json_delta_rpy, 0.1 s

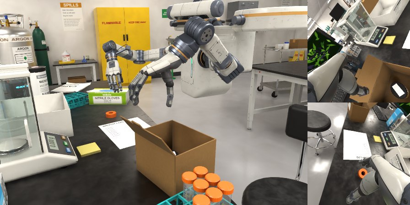R 425 -162 948, -27 -10 -96, 33 93 -18, 96, tips 15 -12 123, 21 106 124, 4 106 125, -13 107 122, -28 104 102. L 481 512 1054, 13 6 -99, -92 37 -10, 76, tips 15 -1 125, 21 -92 126, 4 -92 125, -13 -93 122, -27 -94 107. Camera 691 1105 1249, -32 -90 -30, -94 35 -3

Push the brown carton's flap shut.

{"left": {"position": {"x": 5.2, "y": 1.8, "z": -1.2}, "rotation": {"roll": -0.7, "pitch": 0.5, "yaw": 4.2}}}
